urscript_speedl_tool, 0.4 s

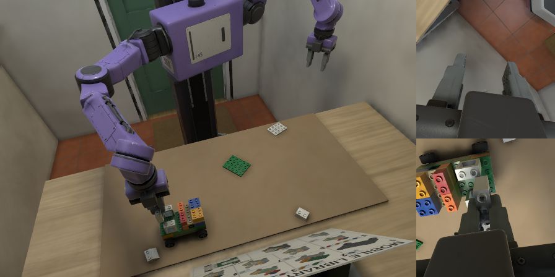R -197 605 349, 1 100 1, -97 1 -24, 14. L 383 579 940, 0 100 0, -76 0 65, 48. Base. Camera 754, -7 71 70, 100 10 0

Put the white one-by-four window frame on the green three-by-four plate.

speedl(in_tool([0.012, 0.012, 0.000, 0.00, 0.00, 0.00]), a=5) # right
rq_move(255) # right
speedl(in_tool([0.000, 0.000, 0.000, 0.00, 0.00, 0.00]), a=5) # left
rq_move(123) # left
set_base([0.000, 0.000, 0.000])
